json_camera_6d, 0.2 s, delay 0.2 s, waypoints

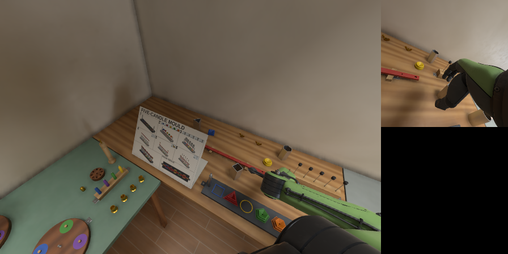R 379 243 682, 18 62 76, 81 -53 24, 60, tips 15 9 124, 24 85 125, 6 84 125, -10 41 66. Base. Camera 1552, 0 -72 -69
{"arm": {"position": [0.379, 0.243, 0.682], "rotation": [-0.557, -0.573, 0.601, 0.811, -0.532, 0.244], "gripper": 0.060, "thumb": [0.015, 0.009, 0.124], "index": [0.024, 0.085, 0.125], "middle": [0.006, 0.084, 0.125], "ring": [-0.010, 0.041, 0.066]}, "base": [0.000, 0.000, 0.000]}

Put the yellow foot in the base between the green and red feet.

{"arm": {"position": [0.429, 0.178, 0.736], "rotation": [-0.403, -0.633, 0.661, 0.881, -0.463, 0.094], "gripper": 0.061, "thumb": [0.015, 0.009, 0.124], "index": [0.024, 0.085, 0.125], "middle": [0.006, 0.085, 0.125], "ring": [-0.010, 0.041, 0.065]}, "base": [0.000, 0.000, 0.000]}
